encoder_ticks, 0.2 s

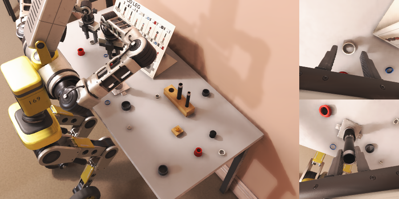R joints 122 15 -103 109 -62 77 50, 333 0 211, 0 0 -100, 61 -79 0, 26. L joints 103 75 -121 108 -93 72 -125, 386 376 34, 0 1 -100, 38 -93 -1, 52. Torso joints 269. Base. Camera -117 -929 1186, 35 51 -78, 82 -57 0
3436,2222,875,3289,1348,2927,2611,26,3219,2897,675,3274,995,2867,624,52,269,0,0,2048

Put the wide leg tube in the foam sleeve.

3405,2215,846,3308,1305,2888,2631,16,3219,2897,675,3274,995,2867,624,52,269,0,0,2048
